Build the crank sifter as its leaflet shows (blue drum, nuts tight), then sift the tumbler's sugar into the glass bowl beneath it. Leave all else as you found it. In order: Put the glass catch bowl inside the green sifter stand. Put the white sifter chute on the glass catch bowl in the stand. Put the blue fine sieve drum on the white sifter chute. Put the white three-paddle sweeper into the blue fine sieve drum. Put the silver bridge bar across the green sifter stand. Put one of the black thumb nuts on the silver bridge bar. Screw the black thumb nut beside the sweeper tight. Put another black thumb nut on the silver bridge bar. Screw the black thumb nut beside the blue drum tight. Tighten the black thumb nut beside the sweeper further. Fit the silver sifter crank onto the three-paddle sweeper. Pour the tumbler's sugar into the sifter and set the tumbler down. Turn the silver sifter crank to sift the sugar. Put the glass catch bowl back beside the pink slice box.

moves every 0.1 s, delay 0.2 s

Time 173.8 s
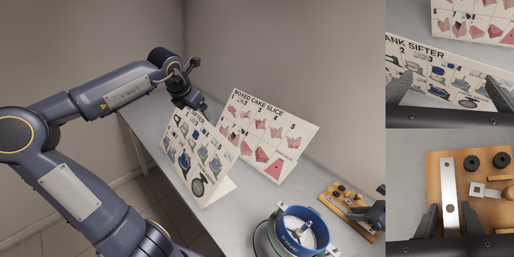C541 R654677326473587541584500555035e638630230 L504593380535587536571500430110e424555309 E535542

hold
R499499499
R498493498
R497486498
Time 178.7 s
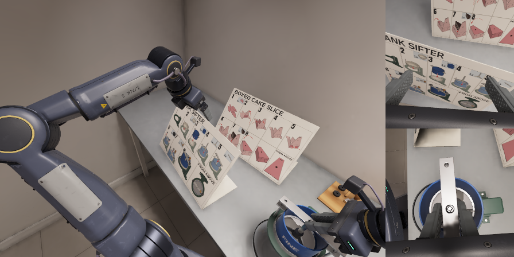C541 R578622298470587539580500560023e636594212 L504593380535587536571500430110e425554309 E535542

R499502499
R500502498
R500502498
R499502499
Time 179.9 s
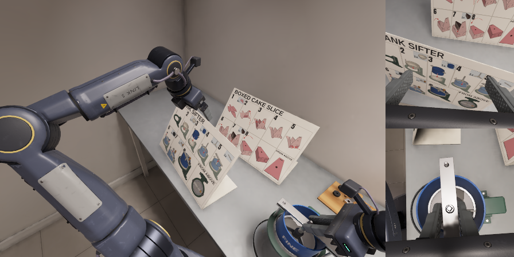C541 R578625298470587539580500560023e636595211 L504593380535587536571500430110e425554309 E535542

R500502499
R500501499
R499501499
R499502499
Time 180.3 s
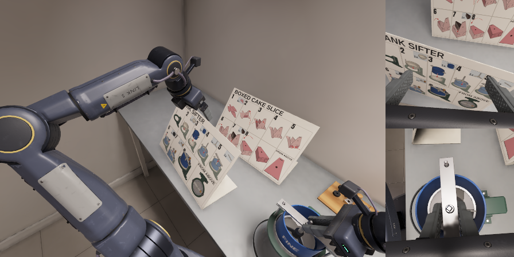C541 R578626298470587539580500560023e636595211 L504593380535587536571500430110e425554309 E535542

R499502499
R500502499
hold
hold
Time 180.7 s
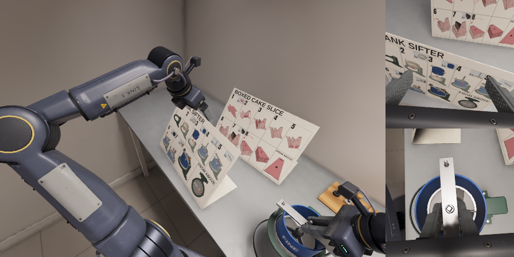C541 R578627298470587540580500560023e636596211 L504593380535587536571500430110e425554309 E535542

hold
hold
R500499499500500500500
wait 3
R499500499500500500512
hold
hold
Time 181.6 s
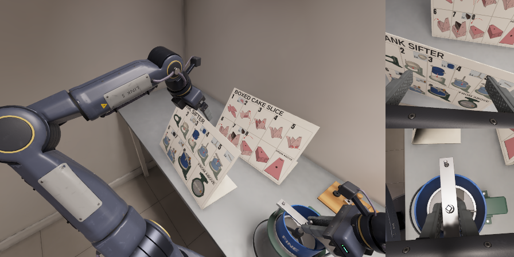C541 R578627298470587539580500560023e636596211 L504593380535587536571500429110e425554309 E535542

hold
R500494499500500500503
R500480498
R501469497500500499526
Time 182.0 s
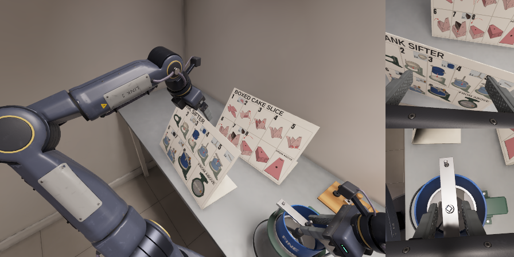C541 R578627298470587539580501560038e636595211 L504593380535587536571500430110e425554309 E535542

R504466494
R507466490500500500518
R510465487
R509472488
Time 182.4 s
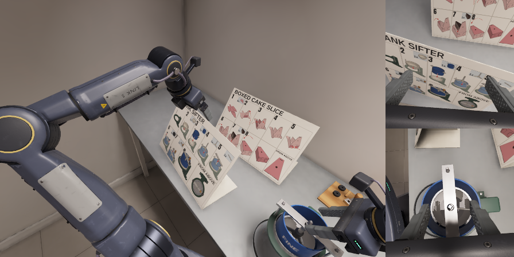C541 R579614296470587539580500560070e634589210 L504593380535587536571500430110e425554309 E535542

R504486493
R501495497
hold
hold
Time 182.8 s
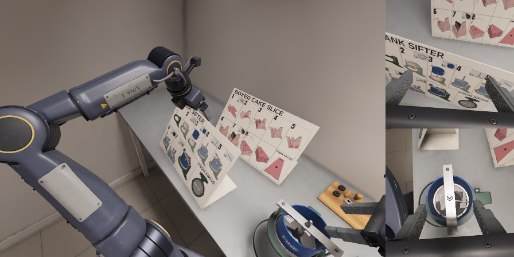C541 R582605292470587539580500560070e633587208 L504593380535587536571500430110e425554309 E535542

R515512510500501500497
R530524521500502500496
R537530525500502500500e508521509
R538529525500503499500e508522510
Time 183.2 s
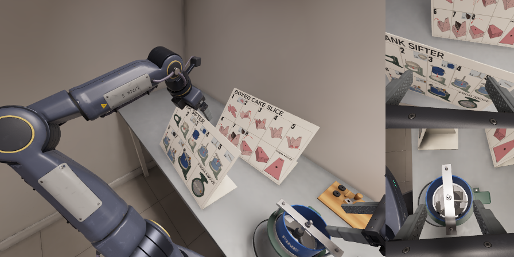C541 R587608296471587539580500560070e635591209 L505593380535587536571500430110e425554309 E535542

R537528524500503499500
R536528524501503499495
R537529524501503499500
R537529524500503499500
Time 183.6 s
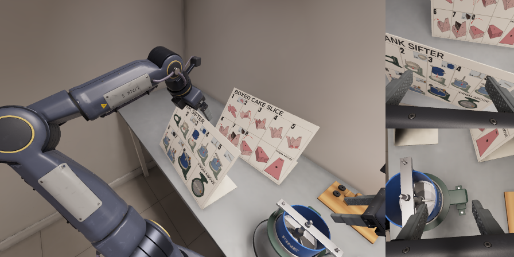C541 R603621307472587540582501557061e637599213 L504593380535587536571500429110e425554309 E535542

R536528525
R536528525500502500497
R536528524500503499500e502518519
R537528524500503499500e501518520
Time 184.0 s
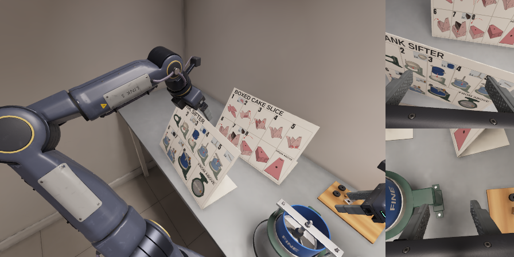C541 R619633318473587540584501554058e639606220 L504593380535587536571500430110e425554309 E535542

R537528525501503499500e500517522
R536527525501503499500e499516525 Le500498500
R537528525500503499500
R536528525500503499500
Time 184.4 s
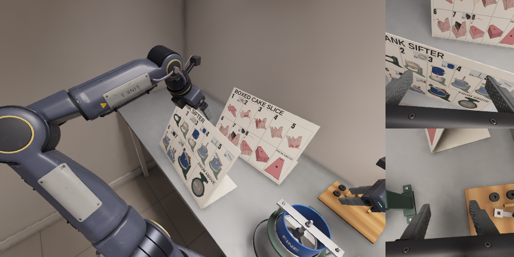C541 R635645329475588542586500551058e639613230 L504592380535587536571500430110e425554308 E535542

R537529525
R534526523500502499500
R521516513
R507505504
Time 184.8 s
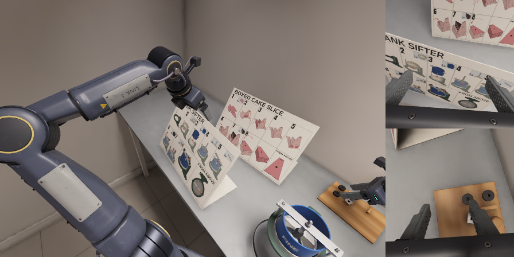C541 R651659340477588542588501548058e636619244 L504593380535587536571500430110e424554308 E535542

hold
hold
hold
hold
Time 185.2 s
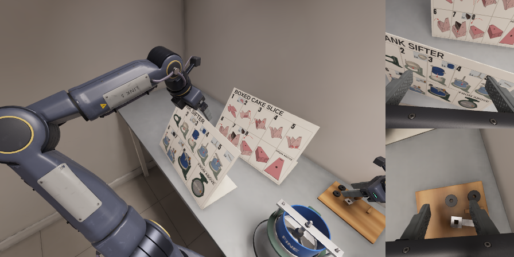C541 R654661342478588542588500547058e635619246 L504593379535587536571500430110e424554308 E535542

hold
R499498500
hold
hold
R500499499
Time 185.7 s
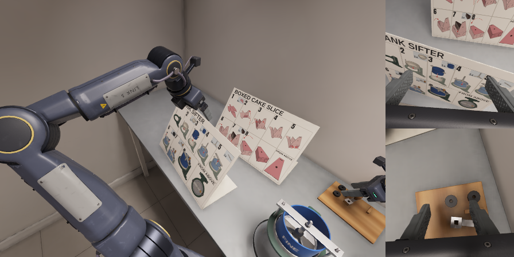C541 R654661342478588542588500547058e635619246 L504593379535587536571500430110e424554308 E535542

hold
R498506503500501500480
R495520510
R494527512
R496523507
R498517502
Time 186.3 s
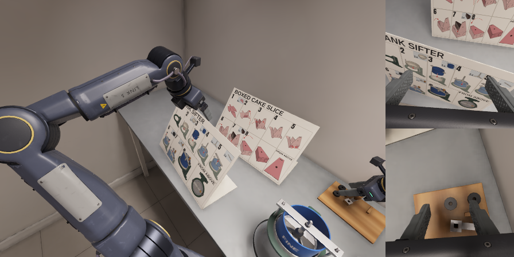C541 R653667345478588542589500547055e634623249 L504593380535587536571500430110e424554308 E535542

R499511499
R500509499
R500508499
R499506499
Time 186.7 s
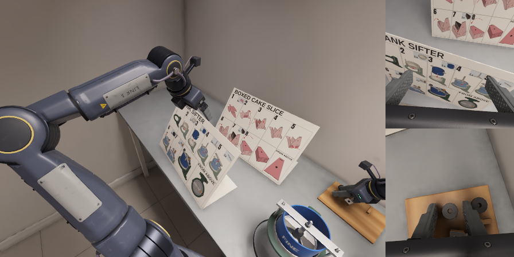C541 R652674346478588542589500546038e634626250 L504593379535587536571500430110e424554308 E535542

hold
hold
hold
hold
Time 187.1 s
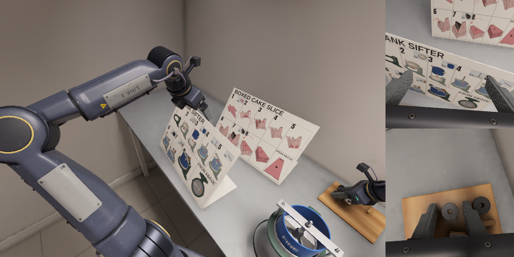C541 R652676346478588542589500546038e634627250 L504593379535587536571500430110e424554308 E535542

R500499499500500500462
hold
hold
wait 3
R499498499
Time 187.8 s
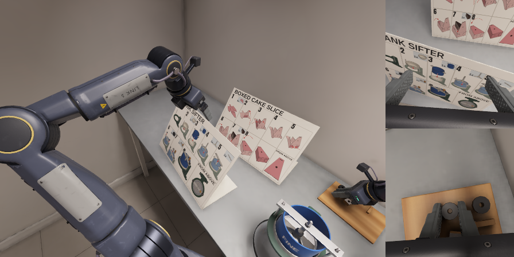C541 R652676346478588542589500546023e634627250 L504593379535587536571500430110e424554308 E535542

R499493498
R498486497
R496477495500497500500
R492470492500494500500
R485466485500492500500
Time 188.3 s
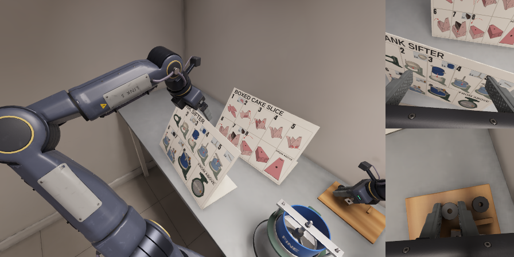C541 R652671345477588542588500548023e634624249 L504593379535587536571500430110e424554308 E535542

R478465476500489500500
R474466471500488501500e506491475
R472468469500487501500
R471470468500487501500
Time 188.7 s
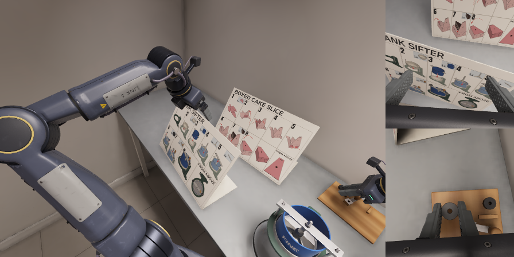C541 R643656337472588538580499560023e637618240 L504593379535587536571500429110e424554308 E535542

R470471468500488501500
R470471467500488501500
R470471466500487500500
R470473467499487500500
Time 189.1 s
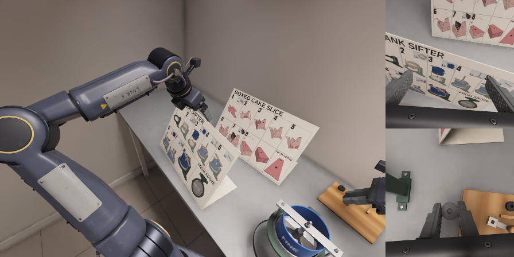C541 R631644323465588533568499573023e639614229 L504594380535587535571500430110e424554308 E535542

R469473467499487501500e500493484
R469473467500488501500
R470474466500488501500
R470474465500487501500
